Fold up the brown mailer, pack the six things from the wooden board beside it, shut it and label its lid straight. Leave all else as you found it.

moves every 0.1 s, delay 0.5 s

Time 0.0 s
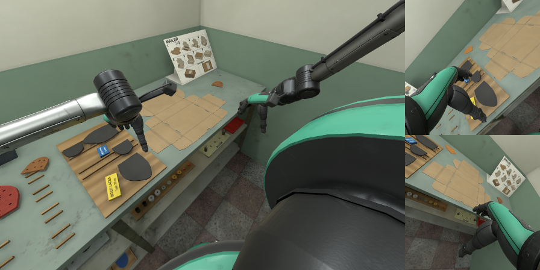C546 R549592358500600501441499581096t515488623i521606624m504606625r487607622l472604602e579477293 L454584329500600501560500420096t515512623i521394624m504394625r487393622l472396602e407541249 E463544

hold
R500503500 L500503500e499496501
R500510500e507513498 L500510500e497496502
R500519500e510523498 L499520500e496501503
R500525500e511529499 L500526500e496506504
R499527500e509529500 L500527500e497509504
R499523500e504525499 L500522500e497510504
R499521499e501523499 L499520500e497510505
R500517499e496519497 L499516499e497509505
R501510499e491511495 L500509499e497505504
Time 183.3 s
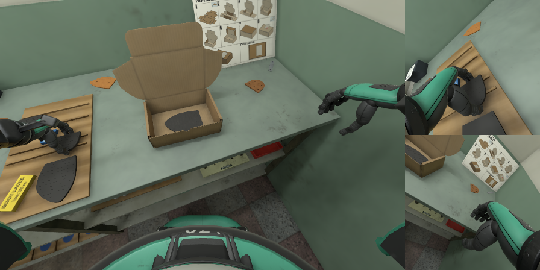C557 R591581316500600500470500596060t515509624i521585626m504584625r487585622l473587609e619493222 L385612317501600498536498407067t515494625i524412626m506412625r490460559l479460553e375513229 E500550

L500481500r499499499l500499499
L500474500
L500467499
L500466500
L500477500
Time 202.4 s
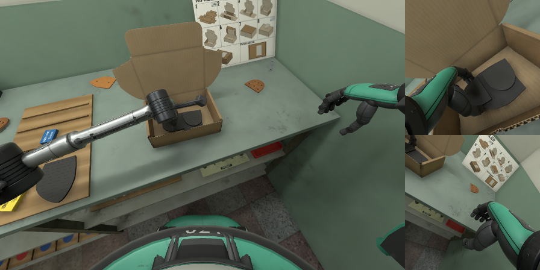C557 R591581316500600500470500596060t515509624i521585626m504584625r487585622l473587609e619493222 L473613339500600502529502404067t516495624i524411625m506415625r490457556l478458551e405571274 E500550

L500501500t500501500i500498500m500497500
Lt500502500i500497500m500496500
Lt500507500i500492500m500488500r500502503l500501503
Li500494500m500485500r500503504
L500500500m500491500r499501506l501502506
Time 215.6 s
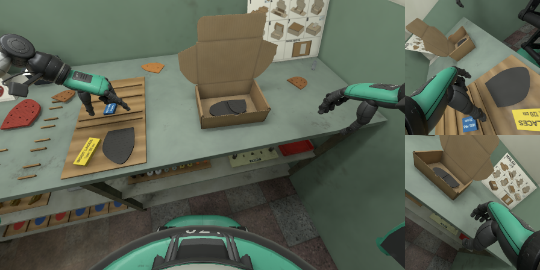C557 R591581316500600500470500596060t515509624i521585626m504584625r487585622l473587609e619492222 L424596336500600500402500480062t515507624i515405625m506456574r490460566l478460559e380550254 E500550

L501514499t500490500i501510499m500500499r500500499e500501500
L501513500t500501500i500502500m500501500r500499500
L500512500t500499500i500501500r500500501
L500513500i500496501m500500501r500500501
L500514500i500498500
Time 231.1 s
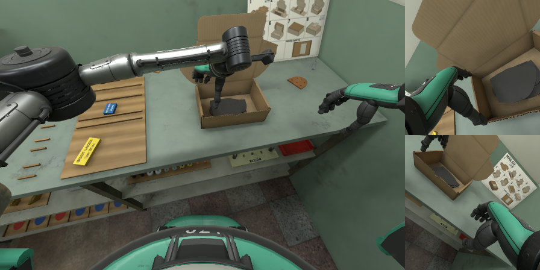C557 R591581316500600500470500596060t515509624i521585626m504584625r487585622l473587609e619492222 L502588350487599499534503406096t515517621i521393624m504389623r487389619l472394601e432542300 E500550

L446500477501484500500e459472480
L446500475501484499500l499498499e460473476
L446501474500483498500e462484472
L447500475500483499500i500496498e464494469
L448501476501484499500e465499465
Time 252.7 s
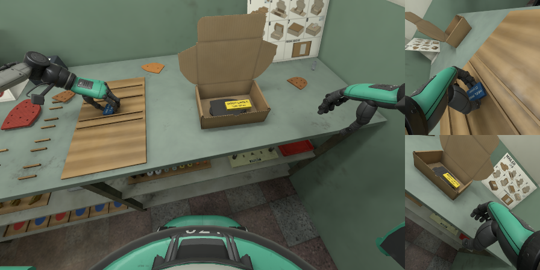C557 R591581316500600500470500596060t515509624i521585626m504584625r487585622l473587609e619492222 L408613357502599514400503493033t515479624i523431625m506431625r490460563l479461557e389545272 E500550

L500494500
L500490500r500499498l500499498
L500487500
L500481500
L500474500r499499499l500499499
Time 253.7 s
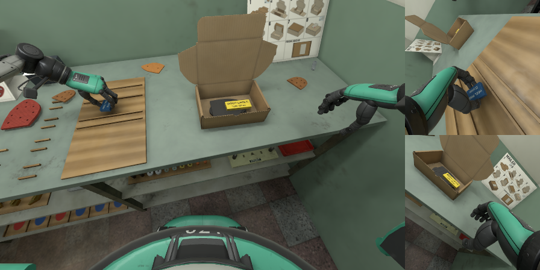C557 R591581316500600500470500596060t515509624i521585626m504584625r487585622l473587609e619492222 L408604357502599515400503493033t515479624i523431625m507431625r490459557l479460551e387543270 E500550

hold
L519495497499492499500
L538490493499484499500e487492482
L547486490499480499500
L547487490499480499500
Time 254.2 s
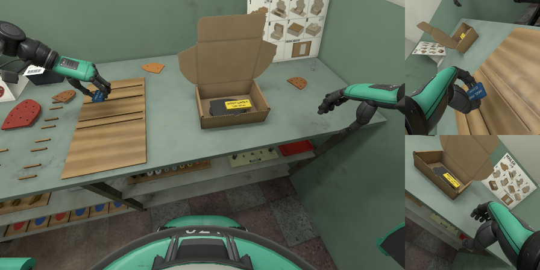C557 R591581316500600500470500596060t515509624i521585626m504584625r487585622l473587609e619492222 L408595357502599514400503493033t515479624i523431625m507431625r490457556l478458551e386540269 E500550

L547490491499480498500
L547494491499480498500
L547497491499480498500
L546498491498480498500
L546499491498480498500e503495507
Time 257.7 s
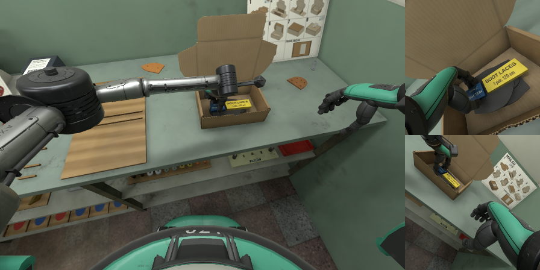C557 R591581316500600500470500596060t515509624i521585626m504584625r487585622l473587609e619492222 L516609358500600502516502401034t514480624i524431625m507431625r490457556l478458551e441549300 E500550

Lt500505500i500492500m500493500r500501502l500500503
Lt501502500r500502506l500501504
Li499497500r500501504l501503504
Lm499499500r500501506l501502505
Lr500501505
Lr500501503
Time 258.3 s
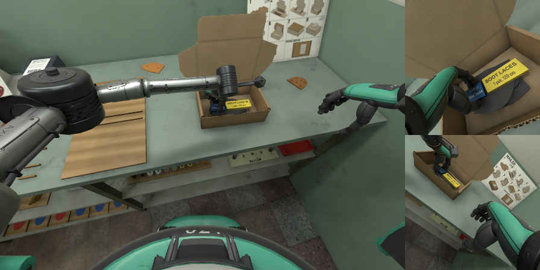C557 R591581316500600500470500596060t515509624i521585626m504584625r487585622l473587609e619492222 L516610358500600502516502401045t514485625i524425625m507425625r490457556l478459552e441549300 E500550

Lr500500502l500500501
Lr500500501
L500497500
L500483500l501500501
L499468500
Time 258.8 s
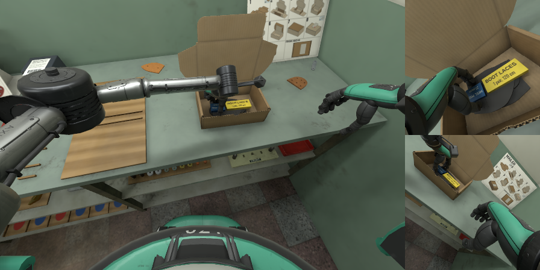C557 R591581316500600500470500596060t515509624i521585626m504584625r487585622l473587609e619492222 L516610358500600502516502401050t515486625i524421625m506421625r490460565l478461558e441549300 E500550

L499459500
L499459498e496481504
L495458491e491479503
L488460482
L472471479
L457486479
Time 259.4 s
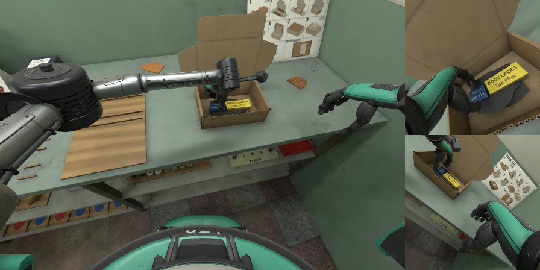C557 R591581316500600500470500596060t515509624i521585626m504584625r487585622l473587609e619492222 L516601358500600502516502401050t515486625i524421625m506421625r490460566l479461560e440545300 E500550

L448494481
L447496481e448496481
L447496481
L448495481499501501500
L448494482500504501500
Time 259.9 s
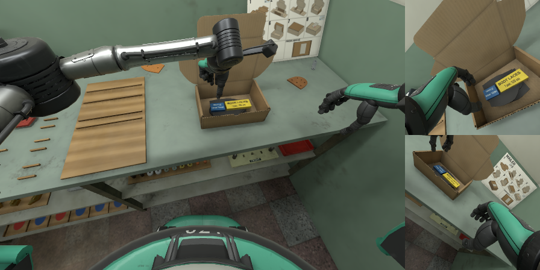C557 R591581316499600500470500596060t515509624i521585626m504584625r487585622l473587609e619492222 L508583351500600503516502401050t515486625i524421625m506421625r490460566l479461560e427538299 E500550

L447491485503507500500
L445489489505511500500e447492448
L445488492506515500500e450490439
L446487493507517499500e457490432
L447486493507517499500
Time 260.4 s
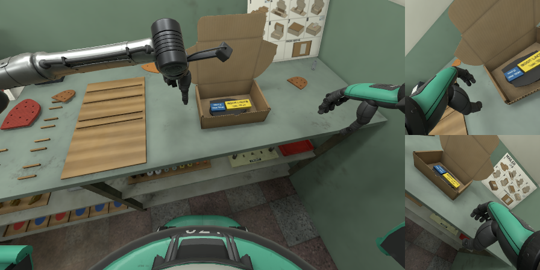C557 R591581316499600500470500596060t515509624i521585626m504584625r487585622l473587609e619492222 L482580341500600503515503401050t515486625i524421625m506421625r490460566l479461560e401536286 E500550

L447486493507517499500
L451488494507515499500
L468492497504509499500
L488497499502504500500
hold
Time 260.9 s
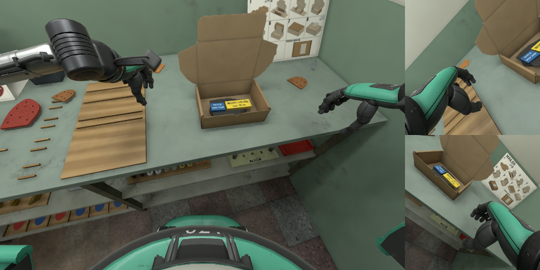C557 R591581316500600500470500596060t515509624i521585626m504584625r487585622l473587609e619492222 L454574336502599513491513401050t515486625i523421625m506421625r490460566l479461560e378532255 E500550

L501501501
hold
hold
hold
L501499500
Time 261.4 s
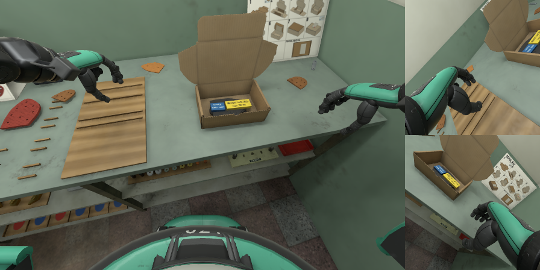C557 R591581316500600500470500596060t515509624i521585626m504584625r487585622l473587609e619492222 L438570335506598521474522406050t515486625i523421625m506421625r490460566l479461560e373530237 E500550

L502499500500501501500
L503499500
L504500500500501501500
L504500500500501501500
L504499500
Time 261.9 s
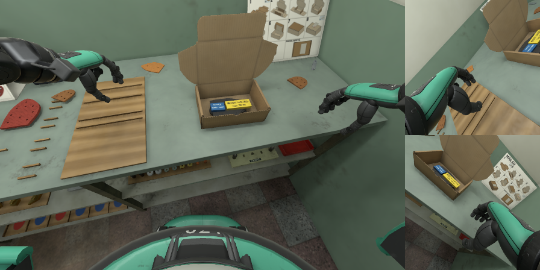C557 R591581316500600500470500596060t515509624i521585626m504584625r487585622l473587609e619492222 L438570335505598521474521406050t515486625i523421625m506421625r490460566l479461560e373530237 E500550

L504499501500501500500e501502503
L504499501500502500500e501503503
L503500500e501503502
Re501501499 L502499500e501512502
Le502515502
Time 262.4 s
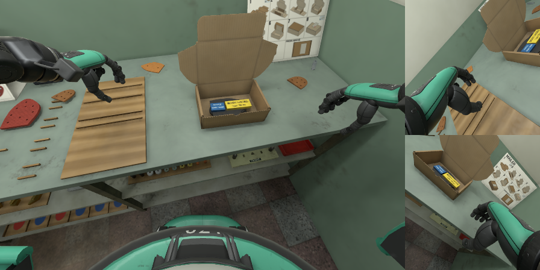C557 R591581316500600500470500596060t515509624i521585626m504584625r487585622l473587609e619492222 L440570335504598520472521406050t515486625i523421625m506421625r490460566l479461560e373530239 E500550

hold
L498502500500499499500e501516499
L496503500e501514498
L496501500500498499500e501509498
L495499500e500506496
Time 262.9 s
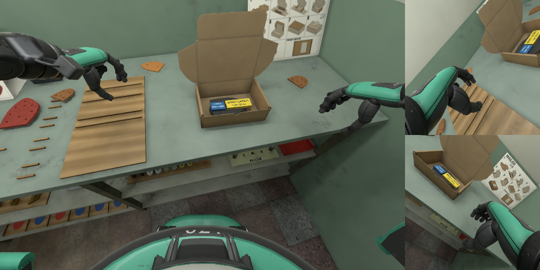C557 R591580316500600500470500595060t515509624i521585626m504584625r487585622l473587609e619492221 L441569335504598520470521407050t515486625i523421625m506421625r490460566l479461560e374532240 E500550

L495501499e500505496
L496501499500499500500e500505497
L496500500500498499500e500503497
L497500500e501503499
L498499500e501502500
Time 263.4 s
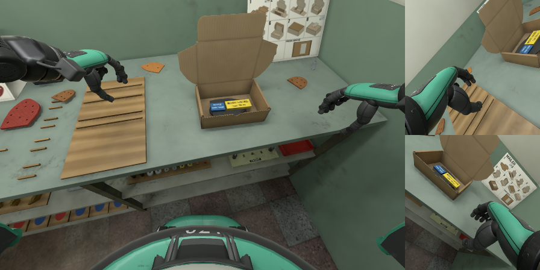C557 R591581316500600500470500596060t515509624i521585626m504584625r487585622l473587609e619493222 L440570335505598520472521406050t515486625i523421625m506421625r490460566l479461560e374538239 E500550

Le500503499
hold
hold
hold
B501498501
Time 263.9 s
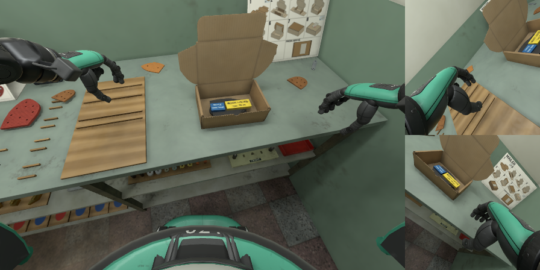C557 R591581316500600500470500596060t515509624i521585626m504584625r487585622l473587609e619493222 L438570335506598520474521406050t515486625i523421625m506421625r490460566l479461560e374540238 E500550

B503490505
B507476512
B512462519
B516451524
B519444527
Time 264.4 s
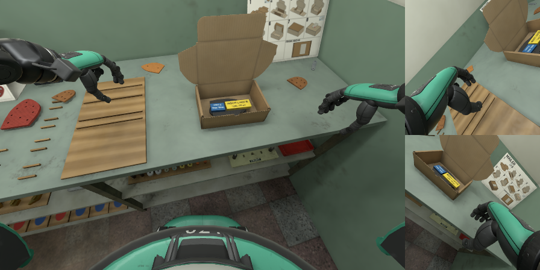C557 R591581316500600500470500596060t515509624i521585626m504584625r487585622l473587609e620493222 L438570335506598520474521406050t515486625i523421625m506421625r490460566l479461560e374540238 E500550

B520441529
B520442529
B518447527
B515454523
B511466517
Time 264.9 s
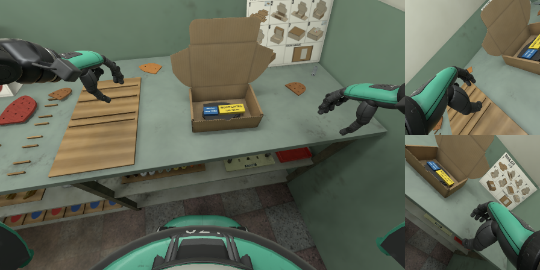C557 R591581316500600500470500596060t515509624i521585626m504584625r487585622l473587609e619493222 L438570335506598520474521406050t515486625i523421625m506421625r490460566l479461560e374540238 E500550

B506479510
hold
hold
L496500498500500500500
hold
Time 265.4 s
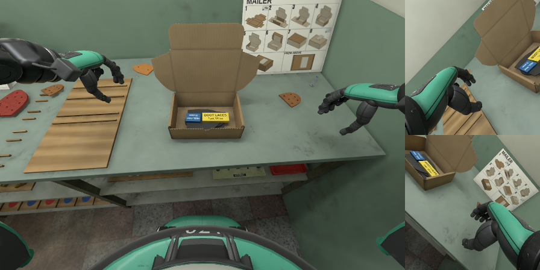C557 R591581316499600500470500596060t515509624i521585626m504584625r487585622l473587609e618493221 L438570335505598520474521406050t515486625i523421625m506421625r490460566l479461560e373540237 E500550

hold
hold
hold
hold
E500499
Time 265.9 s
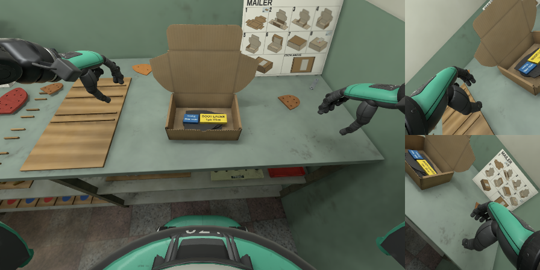C557 R591581316500600500470500596060t515509624i521585626m504584625r487585622l473587609e620493222 L438571335506598520474521406050t515486625i523421625m506421625r490460566l479461560e375540238 E500550

E500489
E500476
E500468
hold
hold
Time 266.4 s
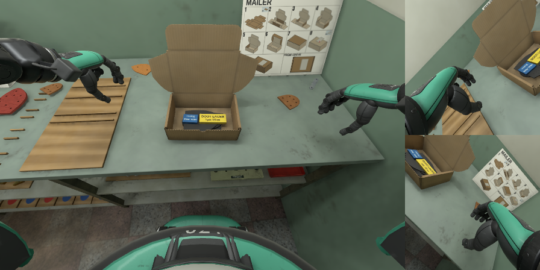C557 R591581316500600500470500596060t515509624i521585626m504584625r487585622l473587609e620493222 L438570335505598520474521406050t515486625i523421625m506421625r490460566l479461560e374540238 E500550

hold
hold
hold
hold
hold
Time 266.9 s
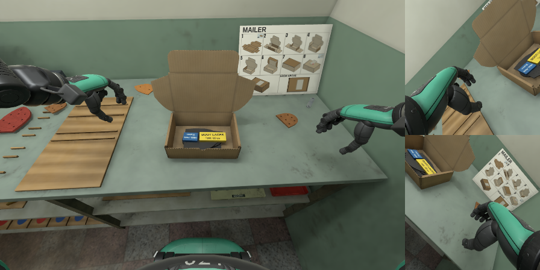C550 R591583314500600500470500595060t515509624i521585626m504584625r487585622l473587609e619495220 L438573333505598520474521406050t515486625i523421625m506421625r490460566l479461560e374542236 E500544

hold
Rt500497500i501503500m500502500r500498500
Rt500490501i501511501m501508501r500483494l501491501
Rt500484500i502516500m502515501r501465478l504467493
Rt500483499i502513499m502518500r503461456l507453470
Rt500489498i502510498m501514499r503476455l504467456
Rr502492470l502488461
Rl500499483
Rr500501497l501500496
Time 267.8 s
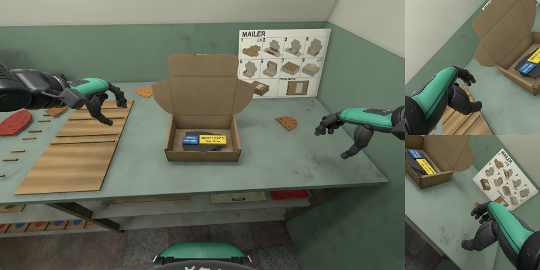C550 R591583314500600500470500595080t515499625i522596626m505593626r487564613l474572609e619495220 L438573333505598520474521406050t515486625i523421625m506421625r490460566l479461560e374542236 E500543

R497500500500498500500t500503501i500496501m500497500r500500499l500501497 Lt500496500i500503500m500503500
R487502503501492500500t500509501i500491501m500491500 Lt500495500i500502500m500502500
R477503505503486501500t500511501i500489500m500488500 Lt501482497i499509499m500508498r500500498l500500498
R472504506504482501500t500512500m500489500 Lt500498500i500501500m500501500r500500501l500500499
R470504507504482501500t500511500i500492499m500488500 Lt501488498i500507499m500507499r500500499l500500499
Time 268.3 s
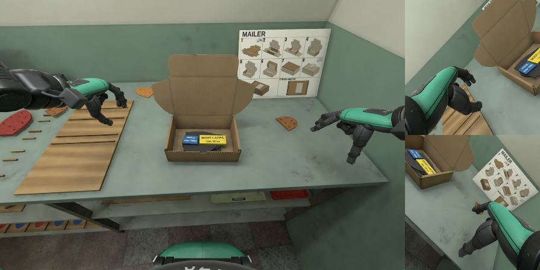C550 R591583314500600500470500595096t515488623i524605625m506606625r490540567l479538563e619495220 L438573333505598520474521406050t515486625i523421625m506421625r490460566l479461560e374542236 E500543

R470504507503482501500t500512500i500489500m500488500 Lt499507501i501499500m500499501r500500501l500500501
R471504506503482501500t500513500i500488500m501488500
R471503506503482501500t500511500i500488500m501488500 Li500497501
R471504506504482501500t500504500i500498500m500498500r500500499
R471504507504482501500t501517497i499492499m499491498r500500498l500500498
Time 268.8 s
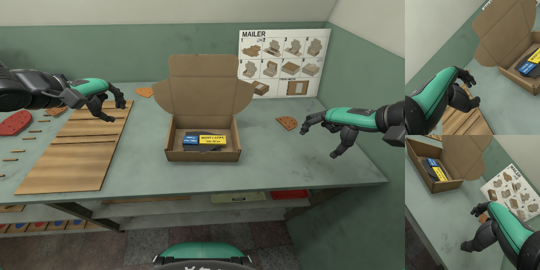C550 R580585317498600504449495586072t515504624i524590625m506591626r491540566l479539560e624505223 L438573333505598520474521406033t516475624i523427625m506427625r490460566l479461559e374542236 E500543

R471504507504482501500t500502500i500497500m500497500r499500500l501500500
R470503507503482501500t501507499i500494499m500494499r499500500l501500500
R471504507503482501500t500494501i501501501m500501501r500500501l500500501
R471504507503482501500i500502500
R472504506503483501500 L500500503500499500500
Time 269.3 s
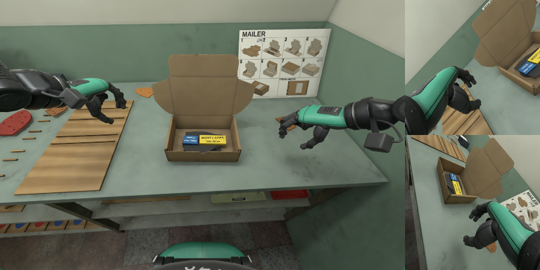C550 R565587320495599509424490565042t515520624i523576625m506577625r491540566l478539559e629525231 L438573333505598520474521406040t515481624i523426626m506426625r490460566l479461559e374542236 E500543

R475502505503485501500 L504503515500496500500
R479502505503487501500 L509505527500493500500
R480503505503488501500 L514506535500492500500
R478504506503486501500 L516507542500490500500
R474504506503484501500 L518509548501489500500
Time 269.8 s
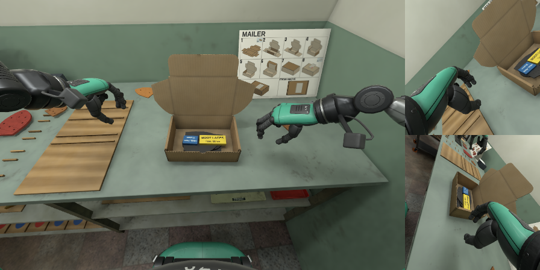C550 R550589324490599512408486537039t515520624i523574625m506574626r490540566l478539560e625553243 L438573334505598520475521406040t515481624i523426626m506426625r490460566l479461559e374544237 E500543

R474509506503484501500 L522510548501488500500
R478517505503486500500 L527510543501489500500
R487532503501492500500 L538508526501493500500
R495540500 L545507509
R500530498 L533504500
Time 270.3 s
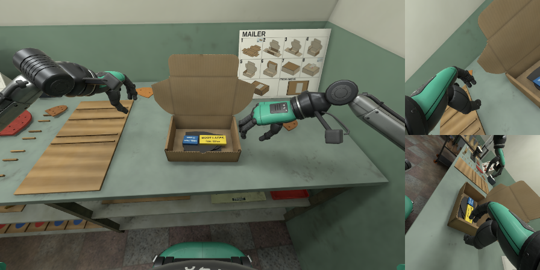C550 R538591326485598514402483512040t515519624i523575625m506574626r490540566l478539560e617565254 L444576352503598520489520403040t515481624i523426626m506426625r490460566l479461559e388566258 E500543

R501512499501500500500
hold
L498501500500500500500
hold
hold
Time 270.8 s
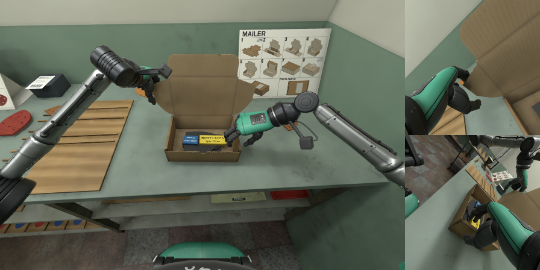C550 R532606328483598513401483498040t515519624i523575625m506574626r490540566l478539560e610572257 L462581363501598520499520402040t515481624i523426626m506426625r490460566l479461559e405572273 E500543

R501499499
R501498500
R501499500
hold
hold
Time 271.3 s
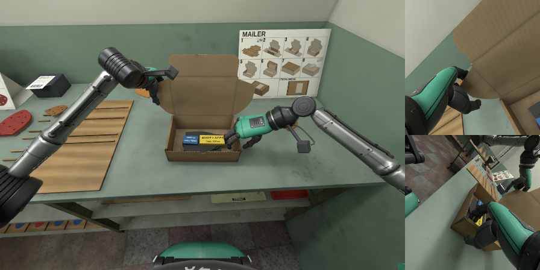C550 R532606328483598514401483498040t515519624i523575625m506574626r490540566l478539560e611572257 L462581364500598521499521402040t515481624i523426626m506426625r490460566l479461559e406572274 E500543

hold
Rt500505500i500496500m500495500 Lt500494500i500506500m500505500
hold
Rt500505500i500496500m500494500 Li500506500m500505500
Rt500504500i500496500m500494500 Lt500496500i500506500m500505500
Rt500504500i500496500m500494500 Lt500496500i500506500m500505500
Rt500504500i500496500m500494499 Lt500496500i500506500m500505500
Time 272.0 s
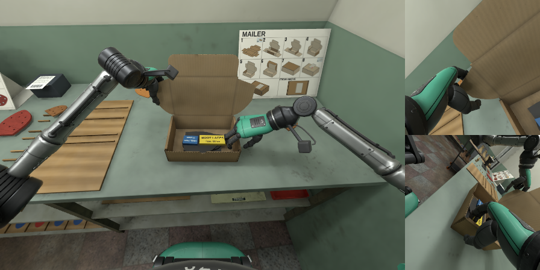C550 R532606328483598514401483498038t515520624i523574625m506573626r490540566l478539560e611572257 L462581364500598521499521402037t515480624i523427626m506427625r490460566l479461559e406572274 E500543

Rt500504500i500496500m500494500 Lt500496500i500506500m500505500
Rt500504500i500496500m500495500 Lt500496500i500506500m500505500
Rt500504500i500496500m500495500 Lt500496500i500507500m500505500
Rt500504500i500496500m500495500 Lt500495500i500507499m500505500
Rt499504500i500496500m500499500 Lt500495500i500507499m500505500
